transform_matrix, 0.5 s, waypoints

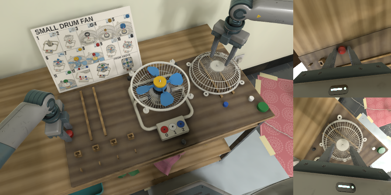R 644 -245 126, 0 0 -100, -87 -50 0, 64. L 568 468 27, 0 0 -100, 99 -17 0, 46. Base. Camera 150 250 849, 49 -15 -86, -33 -94 -2
right matrix: 0.498 -0.867 0.004 0.644 -0.867 -0.498 0.001 -0.245 0.001 -0.004 -1.000 0.126; gripper: 0.064
left matrix: 0.170 0.986 -0.002 0.568 0.986 -0.170 -0.001 0.468 -0.002 -0.002 -1.000 0.027; gripper: 0.046
base: 0.000 0.000 0.000

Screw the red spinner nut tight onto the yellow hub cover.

left matrix: 0.169 0.986 -0.001 0.568 0.986 -0.169 -0.001 0.468 -0.002 0.000 -1.000 0.024; gripper: 0.006
